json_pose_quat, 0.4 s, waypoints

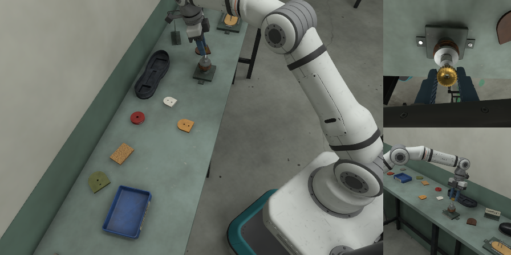R 707 6 123, -20 -20 -96, 71 -71 0, 28. Camera 105 509 736, 46 -33 -82, -60 -80 -1
{"arm": {"position": [0.707, 0.006, 0.123], "rotation": [0.056, 0.914, 0.380, -0.131], "gripper": 0.028}}

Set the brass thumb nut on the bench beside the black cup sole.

{"arm": {"position": [0.746, 0.019, 0.136], "rotation": [0.031, 0.945, 0.314, -0.090], "gripper": 0.020}}
